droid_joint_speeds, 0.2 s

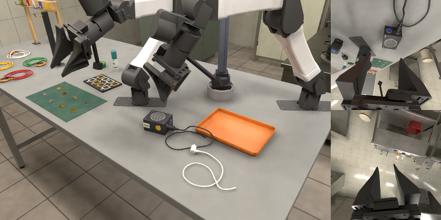R joints -34 -53 139 24 91 -26, 267 -468 219, 77 -54 -34, 39 82 -42, 40. L joints 67 37 57 62 70 -40, 223 -169 127, -17 -49 -86, 93 -36 3, 75. Camera 898 -97 488, -84 -11 -52, -11 99 -4

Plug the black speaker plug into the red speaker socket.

done
